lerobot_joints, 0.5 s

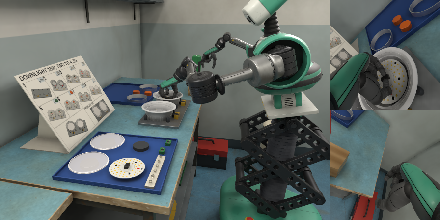R joints 141 124 -108 122 -106 75 -172, 383 -518 899, 1 -1 -100, 99 -17 1, 35, tips 15 13 125, 15 81 125, 6 43 74, -10 40 66, -22 39 59. L joints 86 27 -82 107 37 -85 78, 545 -5 814, 4 -1 -100, -100 2 -4, 2, tips 18 -33 107, 19 -56 108, 6 -45 63, -10 -43 56, -22 -42 51. Torso joints 160. Base. Camera 263 1178 1229, 22 -91 -36, -97 -24 0
{"right_j1.pos": 141.3, "right_j2.pos": 124.3, "right_j3.pos": -108.4, "right_j4.pos": 121.8, "right_j5.pos": -106.5, "right_j6.pos": 75.1, "right_j7.pos": -171.9, "right_grip.pos": 36, "right_thumb_x.pos": 14.5, "right_thumb_y.pos": 12.5, "right_thumb_z.pos": 124.8, "right_index_x.pos": 14.6, "right_index_y.pos": 80.9, "right_index_z.pos": 125.3, "right_middle_x.pos": 6.1, "right_middle_y.pos": 43.5, "right_middle_z.pos": 74.5, "right_ring_x.pos": -9.7, "right_ring_y.pos": 40.1, "right_ring_z.pos": 66.4, "right_little_x.pos": -21.6, "right_little_y.pos": 39.1, "right_little_z.pos": 59.5, "left_j1.pos": 85.8, "left_j2.pos": 27.4, "left_j3.pos": -82.2, "left_j4.pos": 107.1, "left_j5.pos": 36.7, "left_j6.pos": -84.6, "left_j7.pos": 77.8, "left_grip.pos": 2, "left_thumb_x.pos": 17.8, "left_thumb_y.pos": -33.0, "left_thumb_z.pos": 106.7, "left_index_x.pos": 18.6, "left_index_y.pos": -55.8, "left_index_z.pos": 108.0, "left_middle_x.pos": 6.5, "left_middle_y.pos": -44.7, "left_middle_z.pos": 62.7, "left_ring_x.pos": -10.0, "left_ring_y.pos": -43.4, "left_ring_z.pos": 55.7, "left_little_x.pos": -21.8, "left_little_y.pos": -41.9, "left_little_z.pos": 51.1, "t1.pos": 160.1, "forward.pos": 0.0, "left.pos": 0.0, "turn_left.pos": 0.0}

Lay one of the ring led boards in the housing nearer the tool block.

{"right_j1.pos": 141.3, "right_j2.pos": 124.3, "right_j3.pos": -108.4, "right_j4.pos": 121.8, "right_j5.pos": -106.5, "right_j6.pos": 75.1, "right_j7.pos": -171.9, "right_grip.pos": 36, "right_thumb_x.pos": 15.3, "right_thumb_y.pos": 11.5, "right_thumb_z.pos": 124.7, "right_index_x.pos": 15.2, "right_index_y.pos": 80.2, "right_index_z.pos": 125.6, "right_middle_x.pos": 6.1, "right_middle_y.pos": 43.6, "right_middle_z.pos": 74.8, "right_ring_x.pos": -9.8, "right_ring_y.pos": 41.0, "right_ring_z.pos": 65.8, "right_little_x.pos": -21.4, "right_little_y.pos": 39.2, "right_little_z.pos": 59.4, "left_j1.pos": 85.1, "left_j2.pos": 27.3, "left_j3.pos": -82.6, "left_j4.pos": 106.9, "left_j5.pos": 35.8, "left_j6.pos": -84.0, "left_j7.pos": 78.1, "left_grip.pos": 0, "left_thumb_x.pos": 17.4, "left_thumb_y.pos": -35.7, "left_thumb_z.pos": 104.5, "left_index_x.pos": 20.1, "left_index_y.pos": -49.0, "left_index_z.pos": 104.0, "left_middle_x.pos": 6.5, "left_middle_y.pos": -44.2, "left_middle_z.pos": 63.0, "left_ring_x.pos": -10.3, "left_ring_y.pos": -42.8, "left_ring_z.pos": 55.8, "left_little_x.pos": -21.4, "left_little_y.pos": -41.9, "left_little_z.pos": 51.2, "t1.pos": 160.1, "forward.pos": 0.0, "left.pos": 0.0, "turn_left.pos": 0.0}
